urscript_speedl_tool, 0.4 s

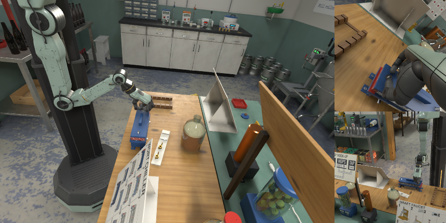R -88 662 856, 0 100 0, 100 0 -2, 10, tips 22 35 129, 23 76 131, 8 52 87, -13 48 78. Base. Camera 757, 6 61 79, 100 -9 0

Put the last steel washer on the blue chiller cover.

speedl(in_tool([-0.004, 0.006, -0.028, 0.00, 0.00, 0.00]), a=5)
rq_move(234)
set_thumb([0.000, 0.000, 0.000])
set_index([0.000, 0.000, 0.000])
set_middle([0.000, 0.000, 0.000])
set_ring([0.000, 0.000, 0.004])
set_base([0.000, 0.000, 0.000])
